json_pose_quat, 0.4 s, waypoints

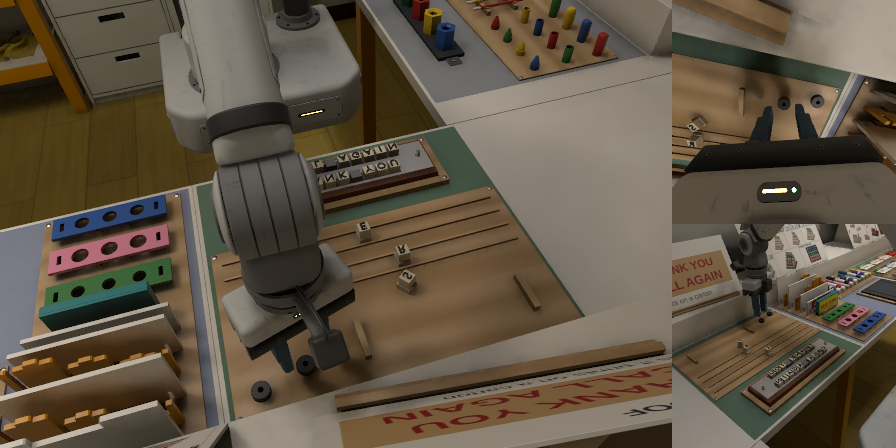R 650 -6 848, 0 0 -100, 29 -96 0, 32. Camera 922 -12 1349, -64 13 -75, 27 96 -6
{"arm": {"position": [0.650, -0.006, 0.848], "rotation": [0.001, -0.989, -0.147, 0.001], "gripper": 0.032}}

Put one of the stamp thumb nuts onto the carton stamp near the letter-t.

{"arm": {"position": [0.650, -0.006, 0.821]}}
